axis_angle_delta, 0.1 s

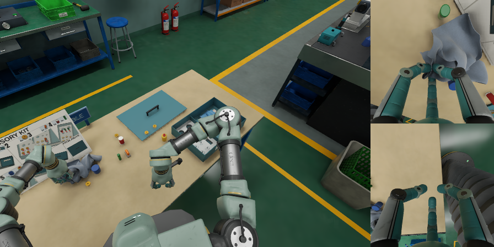R 364 -91 209, 1 0 -100, -97 22 -1, 25, tips 0 -20 147, 17 10 146, -17 10 146. L 594 370 89, 1 -1 -100, 98 20 1, 2, tips 0 8 146, 8 -6 146, -8 -5 147. Base. Camera 14 -30 1062, 59 -25 -77, -33 -94 5

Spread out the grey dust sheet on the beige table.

right position: 0.0 0.0 0.0; gripper: 2.5; thumb: 0.0 -0.1 0.0; index: 0.0 0.0 0.0; middle: 0.0 0.0 0.0
left position: 0.7 -0.8 2.5; rotation: -0.27 0.94 -0.19 0.1; gripper: 3.5; thumb: 0.0 -2.7 -2.0; index: -3.2 2.0 -3.0; middle: 3.4 2.0 -3.2
base: 0.0 0.0 0.0
